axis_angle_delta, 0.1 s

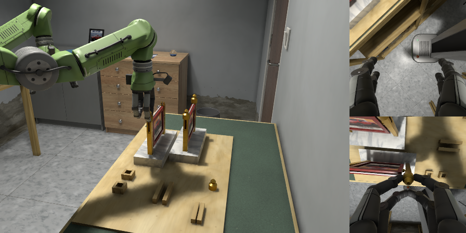R 497 -200 180, 0 0 -100, -67 -74 0, 18, tips 19 -16 146, 18 18 146, -18 5 142, -18 -5 142. L 307 128 222, -1 -30 -95, -100 2 0, 126, tips 18 74 147, 18 -74 147, -18 -74 147, -18 74 147. Base. Camera 58 -990 549, 54 75 -38, 82 -58 1

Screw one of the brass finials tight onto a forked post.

right position: 0.7 0.5 0.1; rotation: 0.00 0.00 -1.00 26.5; gripper: 0.3; thumb: 0.0 2.7 -1.4; index: 0.0 -3.9 -2.2; middle: 0.0 -2.5 -1.5; ring: 0.0 2.5 -1.5
left position: 0.0 0.0 0.0
base: 0.0 0.0 0.0
